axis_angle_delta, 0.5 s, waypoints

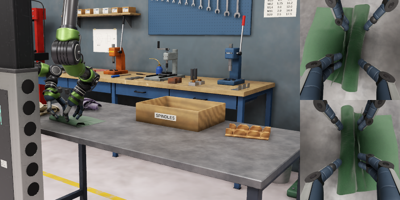R 189 -43 37, 13 43 -90, 99 0 14, 38, tips 0 -29 146, 12 27 147, -12 27 147. L 198 57 37, 13 -42 -90, -99 0 -14, 38, tips 0 28 146, 12 -27 147, -12 -27 147. Base. Camera -1076 -1496 458, 79 59 -17, 60 -80 0

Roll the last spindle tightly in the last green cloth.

right position: -0.5 0.0 -0.2; gripper: 3.8; thumb: 0.0 0.0 -0.1; index: 0.0 0.1 0.0; middle: 0.0 0.0 0.0
left position: -0.4 0.0 -0.1; gripper: 3.8; thumb: 0.0 0.1 -0.1; index: 0.0 0.0 0.0; middle: 0.0 0.0 0.0
base: 0.0 0.0 0.0
